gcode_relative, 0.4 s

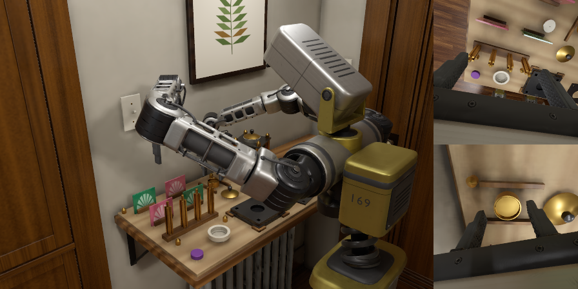R 562 -68 57, 0 0 -100, -98 -21 0, 62. L 478 176 245, 0 0 -100, 0 -100 0, 110. Base. Camera -369 841 702, 66 -66 -37, -71 -70 -2

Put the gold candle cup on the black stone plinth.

T1 G91 G1 X-3.1 Y1.5 Z-12.1 A0.0 B-0.5 C-0.5 S62.3
